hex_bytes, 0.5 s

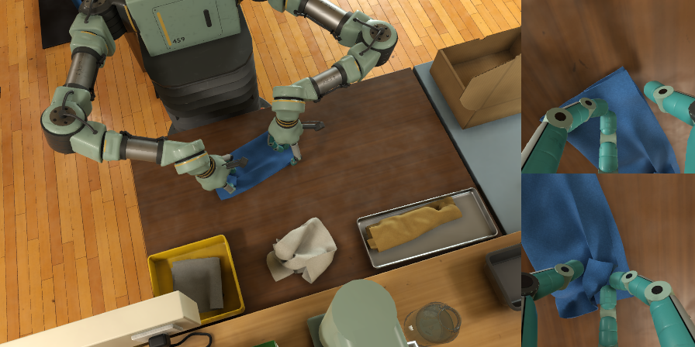R -175 1107 481, 23 96 13, -34 20 -92, 22, tips 0 -38 147, 8 6 147, -9 5 147. L -15 1124 593, -7 100 -4, 52 1 -86, 29, tips 0 50 146, 7 -4 147, -7 -4 147. Base. Camera 1953, -7 91 42, 100 7 0

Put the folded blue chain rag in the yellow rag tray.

8267F1764800800800D85800800800800800800800800800800800800800800800CD1800800800800800800800800800800800800
